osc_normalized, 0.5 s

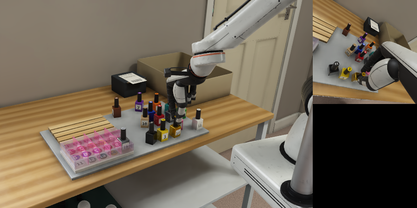R 392 270 88, 0 1 -100, 100 -4 0, 4, tips 21 46 177, 23 80 178, 9 62 105, -14 57 93, -30 55 84. Camera -487 717 593, 83 -35 -43, -37 -93 4

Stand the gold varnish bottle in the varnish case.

[-0.021, 0.074, 0.371, 0.004, 0.009, -0.015, 1.00, 0.001, 0.031, -0.009, 0.003, -0.028, -0.007, 0.001, 0.002, -0.039, 0.001, 0.006, -0.035, 0.008, 0.013, -0.033]
